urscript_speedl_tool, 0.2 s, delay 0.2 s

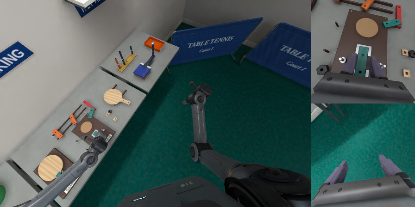R 269 769 334, -13 98 14, 81 2 58, 94. L -439 815 56, -54 78 32, 51 0 86, 41. Base. Camera 864, 0 93 36, 100 0 0

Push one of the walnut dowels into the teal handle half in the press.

speedl(in_tool([0.000, 0.000, 0.000, 0.00, 0.00, 0.00]), a=5) # right
rq_move(0) # right
speedl(in_tool([0.073, -0.049, -0.079, -0.05, -0.02, 0.12]), a=5) # left
rq_move(145) # left
set_base([0.000, 0.000, 0.00])
